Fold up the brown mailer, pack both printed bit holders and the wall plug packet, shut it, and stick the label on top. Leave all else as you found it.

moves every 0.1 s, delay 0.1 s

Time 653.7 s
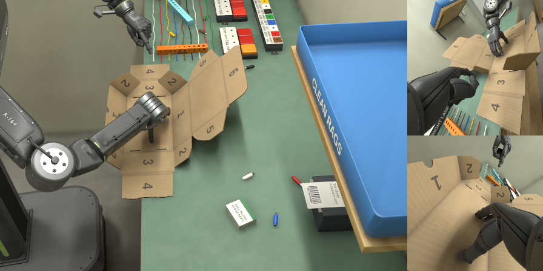C546 R460739488496600504508497600081t513493603i518588605m504589605r490590602l476588586e415688408 L447716558516598486426521564000t527434579i524407602m504466554r492468550l482469546e358688613

hold
hold
hold
Rm499501501
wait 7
Rm498502500
hold
hold
hold
hold
hold
hold
Lt500506507i499498499m500500503
Lt499530524i497492496m500495521r499501510l500500502
Lt493567525i495487491m499471540r498486537l500498523
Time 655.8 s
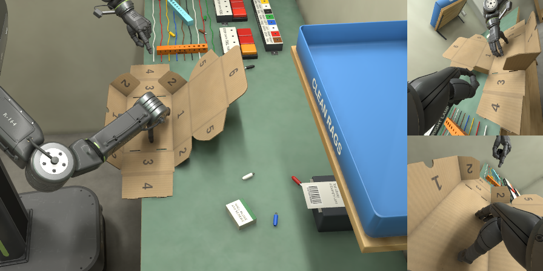C546 R460739488496600503507497600081t513493603i518588605m503589605r490590602l476588586e415688408 L447716558516598486426521564000t528441588i523405601m505466559r492469551l482469546e358688613

Lt487584507i495486490m499433536r497448546l496473542
Lt487568491i496489491m499431518r498421527l492436530
Lt492541484i498494495l491428503
Rm499502501 Lt500518488m500480494l497452486
Lt498507494m500491495r500488493l500481484
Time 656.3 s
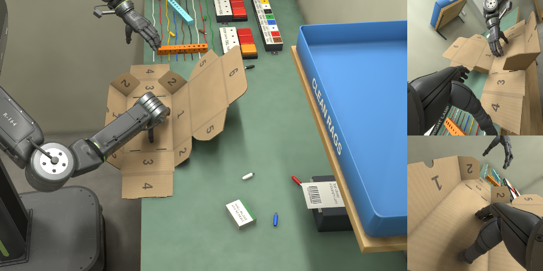C546 R460739488496600503507497600081t513493603i518588605m503589605r490590602l476588586e415688408 L447716558516598486426521564081t515529592i518390590m503394593r489393591l473401577e358688613

Lm500495497r500496497l501493492
hold
Rm499503501
Lt499500499
hold
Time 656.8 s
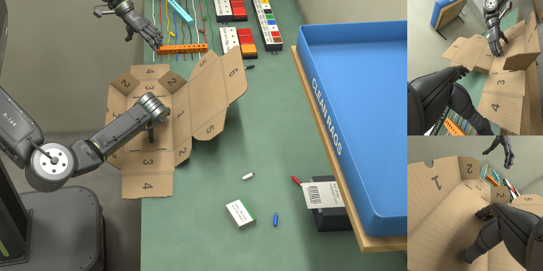C546 R460738488496600504508496600081t513493603i518588605m504589606r490590602l476588586e414688408 L447716558516598486426521564081t512531589i518390590m503389591r489389588l474394569e358688613

Lt500500499
Rm498503500
Lt501499501i500501501m500501501r500501501l500501502
L487504502498492503500t500494506i500507506m500507506r500507505l502505507
L468508505495482507500t500489509i500512509m500512509r500512509l502510511
L452515507492473509500t500489508i500512509m500512509r500512509l502509510
Rm498503500 L445519507490471509500t500492505i500513508m500512508r500511508l501510509
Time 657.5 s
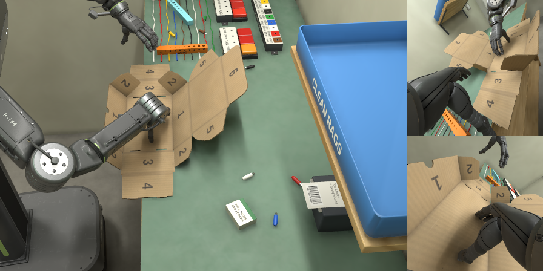C546 R460738488496600504507497600081t513493603i518588605m503590605r490590602l476588586e414688408 L438719560513598484415519549081t513522596i518400598m503399599r489399595l476403578e349686615

L449529505490475506500t500496503i500511507m500511507r500511507l501509507
L456539503490483501500t500497502i500506503m500505503r500505503l500504503
L465549501491489495500t500496502i500504502m500505502r500505502l500504503
L469555501491494492500t500494503i500502501r500502501
Rt502500500m499503500 L474556501492496490500t500497501i500501500m500502500
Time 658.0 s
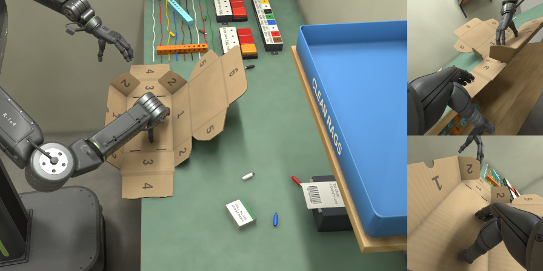C546 R460739488496600504507497600081t513493603i518588605m503590605r490590602l476588586e415688408 L420735560519595473406525523081t513515601i518410604m503410605r489409602l476412585e327685613

L480555501493497489500t500490502i500508503m500505501
L491551501495497488500t500499500i500501500m500500501
L502546500496498488500t500495502i500502501m500501501
L515537500497499490500t500501501i500497499m500498500
L526528501498500493500t500501501
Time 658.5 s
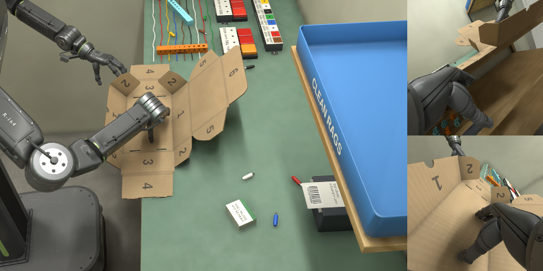C546 R460739488496600503507497600081t513493602i518588605m503590605r490590602l476588586e415688408 L417756560535587467411542517081t513509603i518414605m503411606r489410602l476412586e321694605

L533519502
L536513502
Rm500503500 L528497503
Rt503500500 L517478505
L506462506
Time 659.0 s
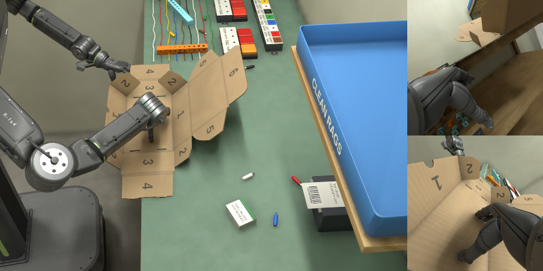C546 R460739488496600503508497600081t513493602i518588605m504590605r490590602l476588586e415688408 L430759562538586466412545517081t512511603i518411604m503411605r489410602l476412586e333697606

L501454504
L500452500501500501500
Rm499503501 L500452495501500503500
L502453488500501503500
L505454482499502502500
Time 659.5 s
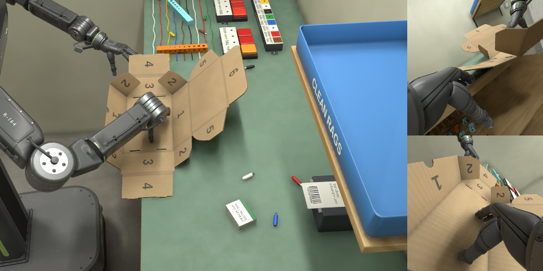C546 R460739488496600504508497600081t513493602i518588605m504590605r490590602l476588586e415688408 L430739561536587467411543517081t513511603i518411604m503411605r489410602l476412586e329691610

Rt502501501 L507456475
L507458471498503501500
Rt502501500m498504500 L506461466498503500500
L505466461498504500500
L504473457498504500500
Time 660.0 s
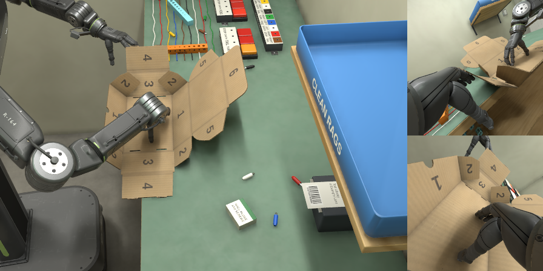C546 R460739488496600504508497600081t513493602i518588605m503590605r490590602l476588586e414688408 L433721549533587464411542519081t513511603i517412604m503411605r489410602l476412586e334694609

L503480456
L503487460498503501500i501498499
L502492467
L501498490
L499504519
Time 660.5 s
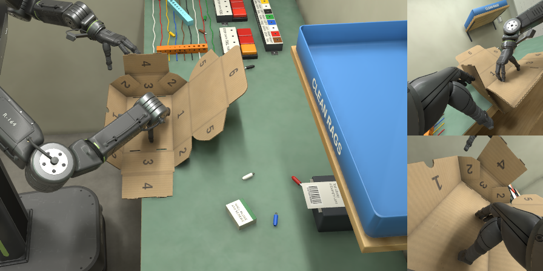C546 R460739488496600504507497600081t513493602i518588605m503590605r490590602l476588586e414688408 L434715534531587461412542522081t513511603i517413605m503411605r489410602l476412586e341703600

L498513540
L497521548499498499500i501496499
L497528547i501495498
L498532545500497498500
L499525534i500499500
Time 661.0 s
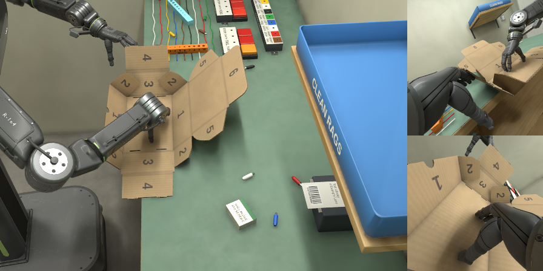C546 R460739488496600504507497600081t513493602i518588605m503590605r490590602l476588586e414688408 L433724552533586460412543520081t513511603i518409603m503411605r489410602l476412586e334691611

L499515520500498499500i500501501
Rm499503501
hold
hold
Li500499500
Rm499503500
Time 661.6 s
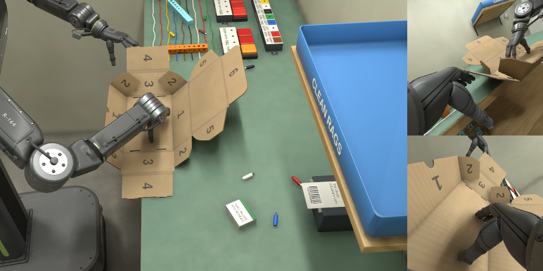C546 R460739488496600504507496600081t513493602i518588605m503590606r490590602l476588586e414688408 L432728557535585461412544518081t513511603i518411604m503411605r489410602l476412586e332688613

Rt503500501 L501500500
L502500500
hold
Rm499503500
hold
hold
hold
hold
hold
Rm499504500
hold
hold
Rt503500500
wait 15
Rm498504500
R498507499t501505503i500498501m499501500r500498500l500499501 Lt500501499i500498499m500498499r500498499l500498499
R498495499499501501500t500510502i500493501m500494500r500492500l501495503 L501501500501500502500t500508496i500492496m500492496r500493496l500494496
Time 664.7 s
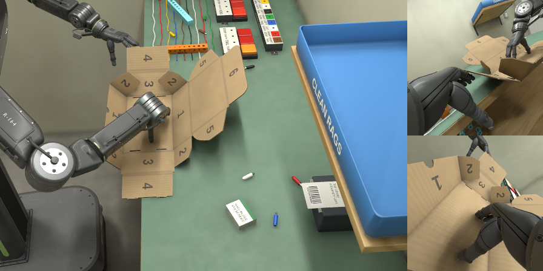C546 R460739488496600503507497600081t513493603i518588605m503590605r490590602l476588586e415688408 L433728557535585461412544518081t513511603i518411604m503410605r489410602l476412586e333688613

R499480498500502501500i500488501m500488500r500487500l501491504 L502502501501500504500t501513493i500487492m500487492r500491494l500490492
R500460497503509501500t500505500i500493500r500494500l501492504 L503502501502500506500t500515491i500487491m500489492r500489492l499488489
R500445494506518500500t499502499m500495500r500495500l500498501 L502501502502499507500t498510493i500491493m500491493
R500439492509526500500t499502500i500500499r500498500l500498501 L501501502502499507500t498505496i500495496m500495496r500493495
R500438491511531500500t500520499i500491500m500495500r500497500 L501501502501499507500t500501498l499497497
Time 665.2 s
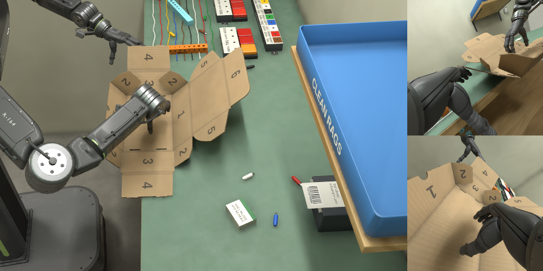C546 R461726487496600507520494598065t513501604i518578605m503579605r490579602l477580590e413683402 L434729558529588463409537519081t512526594i518396595m503396596r489397594l476401577e335688614

R501439490512534500500t500502500i500499500m500499500 L503501502501500507500
R502439490512535500500t500497500i500501500m500498500 L503502502501500507500t501500500
R507441493512536501500t500490500i500503500 L503501502502500507500
R514442496511535502500i500501500 L503502502502499506500
R532452504509531505500
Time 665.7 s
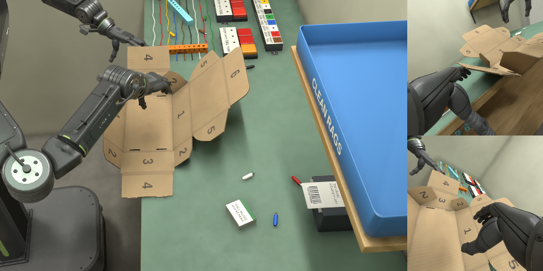C546 R463700484503597524565480574060t512504605i518576605m503577605r490577602l477578591e409677393 L435730559519591464406527519081t512527594i518395594m503395595r489394592l475399574e340687615

R550464511507524508500 L501500501501500502500
R564475518505519510500
R570480521504516511500
R571482522503516511500 L499500500
R570483522503516511500
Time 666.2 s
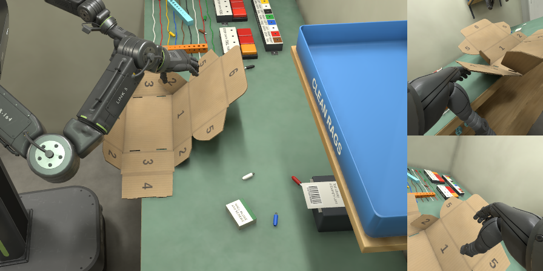C546 R486686490499595531587486546061t513502605i518576605m503577605r490577602l477578591e425675412 L436730559517592465405524519081t512527594i518395594m503395595r489394592l475399574e341687615

R570483522503515511500
R570484522503515510500
R563497522502512508500
R552512522501509505500
R534518516
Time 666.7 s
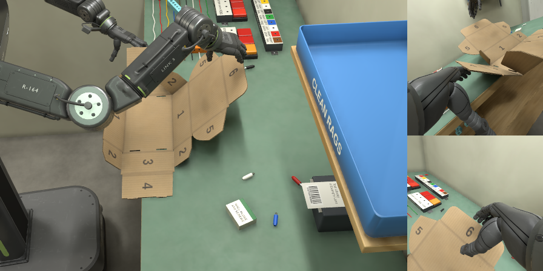C546 R515681501490593536596500527061t513502605i518576605m503577605r490577602l477578591e438663440 L435730559517592465405524519081t512527594i518395594m503395595r489394592l475399574e340687615

hold
hold
hold
hold
hold
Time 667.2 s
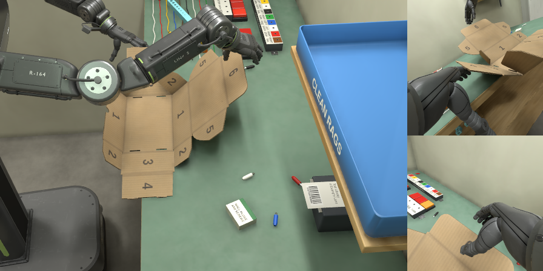C546 R521685504490593536597501524061t513502605i518576605m503577605r490577602l477578591e439661446 L435730559517592465405524519081t512527594i518395594m503395595r489394592l475399574e340687615

hold
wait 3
R498502500t500504500i500496500m500496500r500495500l500496501
R498505501i500495500m500495500l500495501
R497507502t500504500m500495500r500495500
R497508503t500504500i500495500m500495500r500495500l500495500
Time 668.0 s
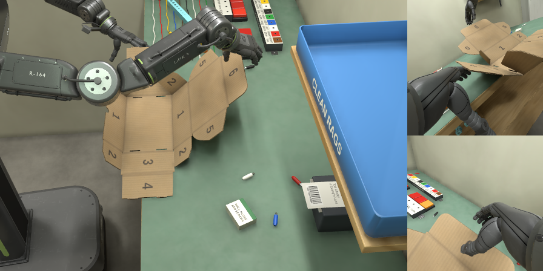C546 R521686504491593536597500524055t513505605i518573605m503573605r490573602l477574592e439662446 L435730559517592465405524519081t512527594i518395594m503395595r489394592l475399574e340687615

R497507503t500504500i500495500m500495500r500495500l500495500
R497507503t500504500i500495500m500495500r500495500l500495500
R496507503t500504500i500495500m500495500r500495500l500495500
R496507503t500504500i500495500m500495500r500495500l500495500
R496507503t500504500i500495500m500495500r500495500l500495500
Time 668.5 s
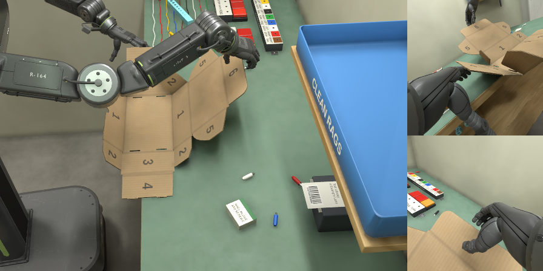C546 R521690506491593536597500524042t513511605i518566605m503566605r490565602l477566592e438664446 L435730559517592465405524519081t512527594i518395594m503395595r489394592l475399574e340687615

R496507502t500504500i500495500m500495500r500495500l500495500
R496507503500500499500t500504500i500495500m500495500r500495500l500495500
R496506502t500505500i500495500m500495500r500495500l500495500
R496504502t500505500i500495500m500495500r500495500l500495500e499501498
Rt500505500i500494500m500495500r500495500l500495500
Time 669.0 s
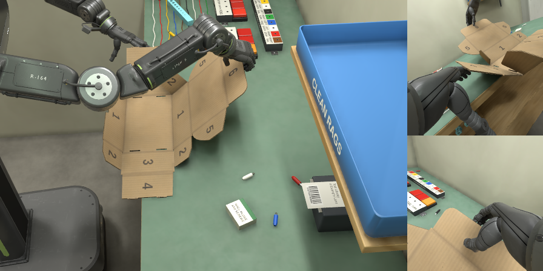C546 R519693508491593536597500524029t513517605i517558605m503558605r490558602l477559592e438666446 L435730559517592465405524519081t512527594i518395594m503395595r489394592l475399574e340687615

Rt500505500i500494500m500495500r500495500l500495500
Rt500506500i500494500m500495500r500495500l500495500
Rt500506500i500494500m500495500r500495500l500495500
Rt500506500i500494500m500495500r500495500l500495500
Rt500501500i500499500m500495500r500495500l500495500
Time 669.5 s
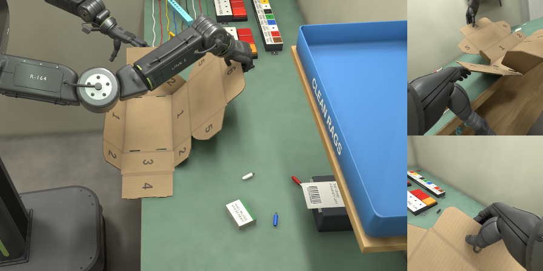C546 R519693508491593536597499524014t513524605i518551606m503551605r490550602l477551592e438666446 L435730559517592465405524519081t512527594i518395594m503395595r489394592l475399574e340687615

Rm500495499r500495500l500495500
Rm500494500r500495500l500495500
Rm500495500r500495500
R498499498t500507499i500495499m500500499
Rt500512497i500493498m500501499
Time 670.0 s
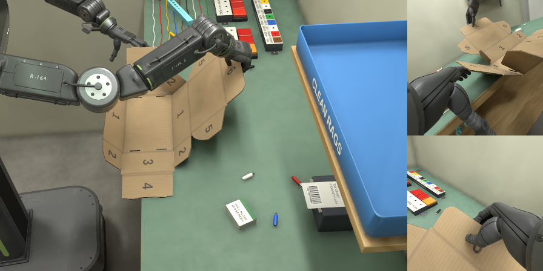C546 R519693508491593536597500524010t513524605i518551606m503543605r490543602l476544592e438666446 L435730559517592465405524519081t512527594i518395594m503395595r489394592l475399574e340687615

Rt501515496i500491497m500501499
hold
Rt500512496i499491497m500498499r500499500l501499500
Ri499492498 L499499499
hold
